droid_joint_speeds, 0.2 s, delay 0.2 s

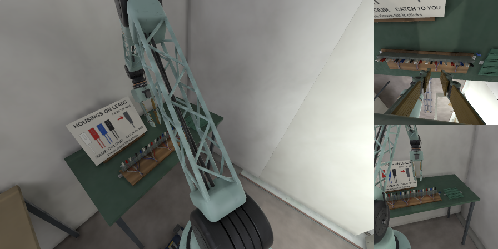R joints 22 48 89 -7 68 -12, 687 -306 196, -43 4 -90, -10 -100 0, 34. Torso joints 181. Camera 35 145 820, 49 -58 -65, -76 -64 0

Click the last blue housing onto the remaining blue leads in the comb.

[0.32, 0.05, -0.01, 0.07, -0.43, -0.11, 0.81, 0.000]
